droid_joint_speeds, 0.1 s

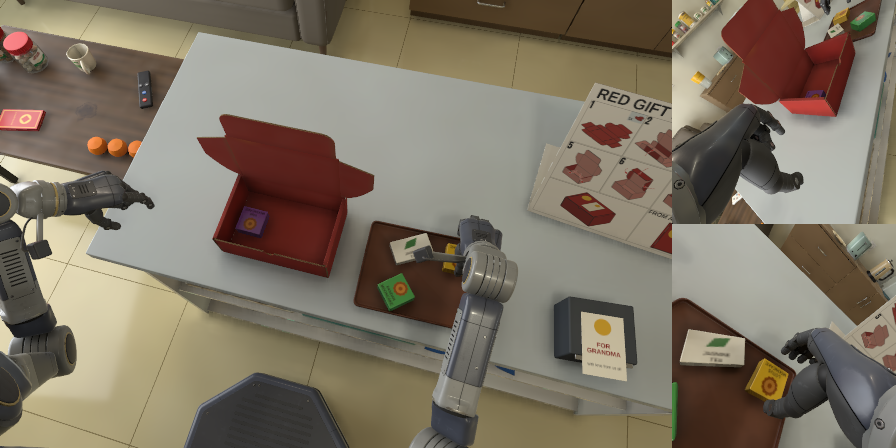R joints 61 44 -53 83 39 -72 -5, 559 -380 71, 0 0 -100, 100 2 0, 72, tips 15 3 125, 21 90 126, 4 90 125, -12 91 121, -28 93 108. L joints 54 31 -27 107 59 -104 -41, 444 268 154, 10 -10 -99, -70 70 -15, 41, tips 15 -8 124, 15 -85 125, 7 -44 74, -10 -40 66, -21 -39 59. Torso joints 588. Base. Camera 202 -251 952, 37 14 -92, 26 -96 -4

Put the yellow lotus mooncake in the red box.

[0.02, -0.15, -0.04, -0.13, -0.07, 0.21, -0.12, 0.25, 0.000, 0.000, 0.000, 0.000, 0.000, 0.000, 0.000, 0.000, 0.000, 0.000, 0.000, 0.000, 0.000, 0.000, 0.000, 0.00, 0.00, 0.00, 0.00, 0.00, 0.00, 0.00, 0.57, 0.000, 0.000, 0.000, 0.000, 0.000, 0.000, 0.000, 0.000, 0.000, 0.000, 0.000, 0.000, 0.000, 0.000, 0.000, -0.001, 0.000, 0.000, 0.00]
